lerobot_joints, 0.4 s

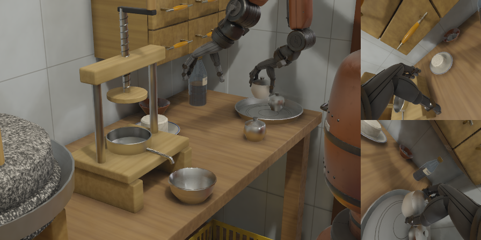R joints 14 54 -21 126 -2 -50 -2, 424 -333 108, 10 -4 -99, 92 -38 10, 60, tips 12 4 105, 18 76 105, 3 78 105, -11 71 102. L joints -51 64 -41 104 -7 -4 38, 535 -11 225, 0 0 -100, -100 0 0, 81, tips 13 10 103, 18 -89 104, 3 -89 105, -11 -90 102. Torso joints 212. Camera 160 1350 647, 29 -89 -36, -95 -31 -1
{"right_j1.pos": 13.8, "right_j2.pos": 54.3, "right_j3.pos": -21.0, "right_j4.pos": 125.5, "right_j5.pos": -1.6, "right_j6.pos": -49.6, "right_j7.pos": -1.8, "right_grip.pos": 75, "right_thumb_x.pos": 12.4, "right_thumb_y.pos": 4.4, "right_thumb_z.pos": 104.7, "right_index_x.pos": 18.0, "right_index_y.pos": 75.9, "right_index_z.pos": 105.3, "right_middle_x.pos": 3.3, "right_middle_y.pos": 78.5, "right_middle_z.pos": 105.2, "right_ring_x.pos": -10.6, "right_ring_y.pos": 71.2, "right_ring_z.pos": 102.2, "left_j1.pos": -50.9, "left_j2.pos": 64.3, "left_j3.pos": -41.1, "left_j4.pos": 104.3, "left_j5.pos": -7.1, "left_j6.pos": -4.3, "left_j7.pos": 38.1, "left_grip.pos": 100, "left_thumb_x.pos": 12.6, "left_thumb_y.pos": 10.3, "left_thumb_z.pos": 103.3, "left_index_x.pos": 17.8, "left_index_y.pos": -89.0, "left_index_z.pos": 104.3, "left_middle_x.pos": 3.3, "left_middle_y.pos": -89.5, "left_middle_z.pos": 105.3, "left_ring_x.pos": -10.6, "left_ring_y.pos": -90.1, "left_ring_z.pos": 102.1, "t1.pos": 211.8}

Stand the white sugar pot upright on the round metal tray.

{"right_j1.pos": 16.1, "right_j2.pos": 64.1, "right_j3.pos": -20.8, "right_j4.pos": 119.0, "right_j5.pos": -2.1, "right_j6.pos": -53.0, "right_j7.pos": 0.2, "right_grip.pos": 56, "right_thumb_x.pos": 13.9, "right_thumb_y.pos": 33.0, "right_thumb_z.pos": 100.4, "right_index_x.pos": 17.5, "right_index_y.pos": 57.2, "right_index_z.pos": 104.3, "right_middle_x.pos": 3.4, "right_middle_y.pos": 67.6, "right_middle_z.pos": 104.2, "right_ring_x.pos": -10.6, "right_ring_y.pos": 70.7, "right_ring_z.pos": 102.2, "left_j1.pos": -51.0, "left_j2.pos": 64.2, "left_j3.pos": -41.1, "left_j4.pos": 104.4, "left_j5.pos": -7.1, "left_j6.pos": -4.3, "left_j7.pos": 38.0, "left_grip.pos": 100, "left_thumb_x.pos": 12.6, "left_thumb_y.pos": 10.3, "left_thumb_z.pos": 103.3, "left_index_x.pos": 17.8, "left_index_y.pos": -89.0, "left_index_z.pos": 104.3, "left_middle_x.pos": 3.3, "left_middle_y.pos": -89.5, "left_middle_z.pos": 105.3, "left_ring_x.pos": -10.6, "left_ring_y.pos": -90.1, "left_ring_z.pos": 102.1, "t1.pos": 211.3}
